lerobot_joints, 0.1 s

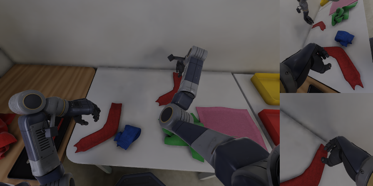R joints -10 54 43 60 -23 -68 -19, 674 -300 820, -1 0 -100, 99 -16 -1, 28, tips 15 25 125, 21 68 126, 4 68 125, -12 69 121, -27 71 109. L joints 30 18 -16 116 47 -115 -51, 383 177 857, 0 0 -100, -44 90 0, 23, tips 15 -28 124, 21 -66 125, 4 -67 125, -12 -67 121, -28 -68 109. Torso joints 516. Base. Head -6 52. Camera 109 -7 1371, 62 -6 -78, -10 -100 0
{"right_j1.pos": -10.4, "right_j2.pos": 53.8, "right_j3.pos": 43.4, "right_j4.pos": 60.4, "right_j5.pos": -23.0, "right_j6.pos": -67.9, "right_j7.pos": -19.1, "right_grip.pos": 29, "right_thumb_x.pos": 15.0, "right_thumb_y.pos": 25.2, "right_thumb_z.pos": 124.6, "right_index_x.pos": 21.1, "right_index_y.pos": 67.9, "right_index_z.pos": 125.6, "right_middle_x.pos": 4.1, "right_middle_y.pos": 68.5, "right_middle_z.pos": 125.4, "right_ring_x.pos": -12.5, "right_ring_y.pos": 69.0, "right_ring_z.pos": 121.3, "right_little_x.pos": -27.1, "right_little_y.pos": 71.0, "right_little_z.pos": 108.9, "left_j1.pos": 30.1, "left_j2.pos": 18.1, "left_j3.pos": -16.0, "left_j4.pos": 116.0, "left_j5.pos": 46.8, "left_j6.pos": -115.2, "left_j7.pos": -50.8, "left_grip.pos": 24, "left_thumb_x.pos": 15.2, "left_thumb_y.pos": -27.9, "left_thumb_z.pos": 124.0, "left_index_x.pos": 21.0, "left_index_y.pos": -65.9, "left_index_z.pos": 125.3, "left_middle_x.pos": 4.1, "left_middle_y.pos": -66.6, "left_middle_z.pos": 125.2, "left_ring_x.pos": -12.4, "left_ring_y.pos": -66.6, "left_ring_z.pos": 121.2, "left_little_x.pos": -27.9, "left_little_y.pos": -68.4, "left_little_z.pos": 109.3, "t1.pos": 516.2, "forward.pos": 0.0, "left.pos": 0.0, "turn_left.pos": 0.0, "pan.pos": -5.6, "tilt.pos": 51.5}

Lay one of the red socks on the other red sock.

{"right_j1.pos": -8.1, "right_j2.pos": 55.9, "right_j3.pos": 44.4, "right_j4.pos": 53.8, "right_j5.pos": -24.3, "right_j6.pos": -63.2, "right_j7.pos": -19.3, "right_grip.pos": 29, "right_thumb_x.pos": 14.9, "right_thumb_y.pos": 24.7, "right_thumb_z.pos": 124.7, "right_index_x.pos": 20.3, "right_index_y.pos": 67.1, "right_index_z.pos": 125.6, "right_middle_x.pos": 4.1, "right_middle_y.pos": 68.0, "right_middle_z.pos": 125.5, "right_ring_x.pos": -12.4, "right_ring_y.pos": 69.0, "right_ring_z.pos": 121.3, "right_little_x.pos": -27.0, "right_little_y.pos": 71.1, "right_little_z.pos": 108.9, "left_j1.pos": 30.1, "left_j2.pos": 18.0, "left_j3.pos": -16.1, "left_j4.pos": 116.0, "left_j5.pos": 46.8, "left_j6.pos": -115.1, "left_j7.pos": -50.9, "left_grip.pos": 25, "left_thumb_x.pos": 15.3, "left_thumb_y.pos": -27.7, "left_thumb_z.pos": 124.0, "left_index_x.pos": 20.9, "left_index_y.pos": -66.0, "left_index_z.pos": 125.3, "left_middle_x.pos": 4.1, "left_middle_y.pos": -66.7, "left_middle_z.pos": 125.1, "left_ring_x.pos": -12.4, "left_ring_y.pos": -66.7, "left_ring_z.pos": 121.2, "left_little_x.pos": -27.9, "left_little_y.pos": -68.5, "left_little_z.pos": 109.3, "t1.pos": 516.6, "forward.pos": -0.1, "left.pos": -0.1, "turn_left.pos": 0.0, "pan.pos": -5.6, "tilt.pos": 51.5}
